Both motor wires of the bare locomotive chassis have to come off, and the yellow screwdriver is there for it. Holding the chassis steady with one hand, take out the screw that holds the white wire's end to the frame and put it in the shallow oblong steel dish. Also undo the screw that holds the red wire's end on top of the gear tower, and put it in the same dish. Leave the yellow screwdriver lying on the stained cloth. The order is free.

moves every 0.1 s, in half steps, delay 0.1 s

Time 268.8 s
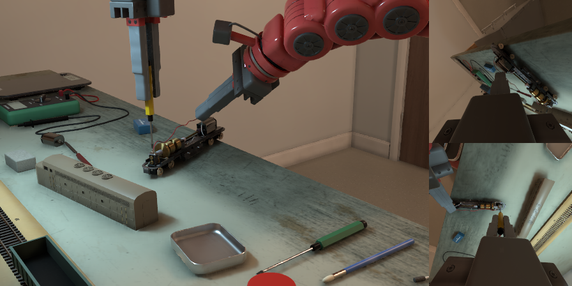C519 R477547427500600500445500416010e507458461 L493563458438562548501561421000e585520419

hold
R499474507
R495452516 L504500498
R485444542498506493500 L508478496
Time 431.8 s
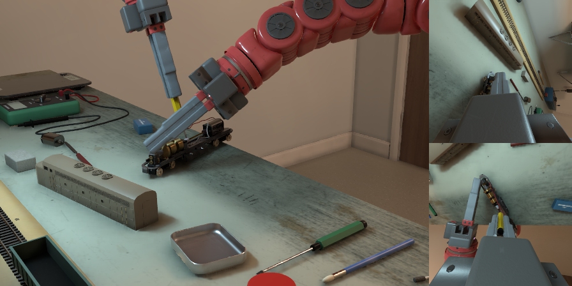C519 R484552448524596485470522593010e502461486 L475565425422557473439422512000e578519443

R504496498511542496500 Le497498500
R501496498512542497500
R503496500511542496500
R503496500511542496500
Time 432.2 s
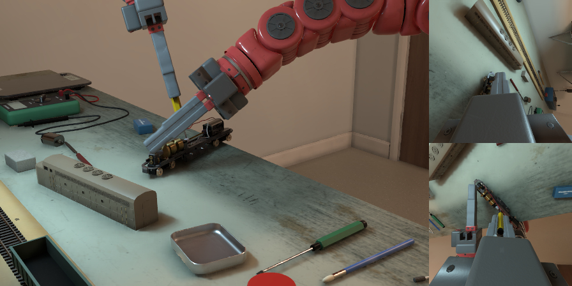C519 R484552448523596485491517598010e501457483 L475565425422557473439422512000e578519444

R500496500511544496500
R503496500511544496500
R504498498512542494500
R504496498511542496500e499498492
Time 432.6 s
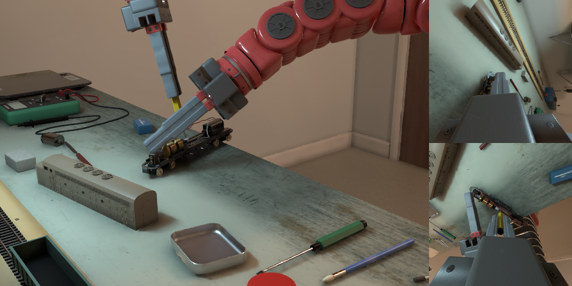C519 R484552448522596486516511598010e500454481 L475565425422557473439422512000e578519444

R501496498511542496500
R501496498511544496500
R501496498511544496500
R502496497511542496500
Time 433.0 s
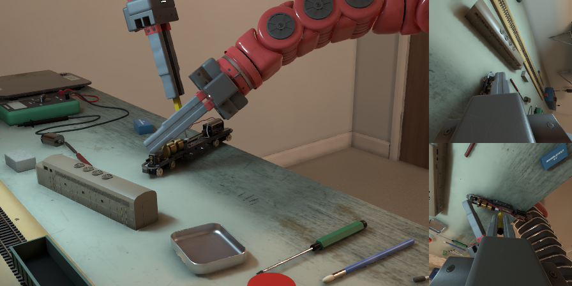C519 R485552448522597487539504592010e500453479 L475565425422557473439422512000e578519444

R504498498511542496500
R507498498511542496500
R506496499510540497500e503492490
R503496500507530498500
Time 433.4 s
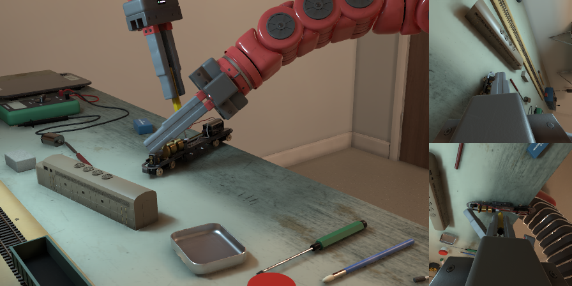C519 R485552447521597487560497580010e500451476 L475565425422557473439422512000e578519444

hold
hold
hold
R503496500
